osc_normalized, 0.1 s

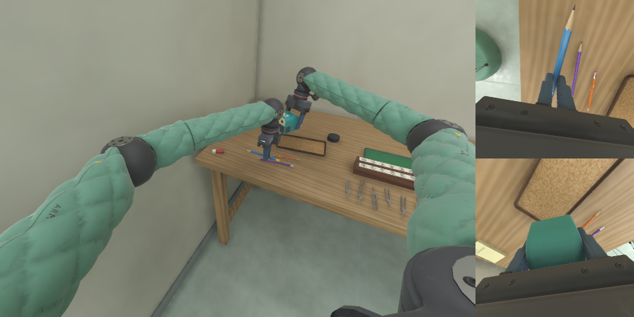R 834 -650 129, -2 21 -98, -99 -12 -1, 74. L 725 -451 73, 1 0 -100, 58 -82 1, 9. Camera 143 -47 609, 71 -33 -62, -42 -91 0

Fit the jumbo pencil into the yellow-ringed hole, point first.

[0.000, 0.000, 0.000, 0.000, 0.000, 0.000, -0.15, 0.011, 0.025, 0.034, 0.001, 0.006, -0.196, 1.00]
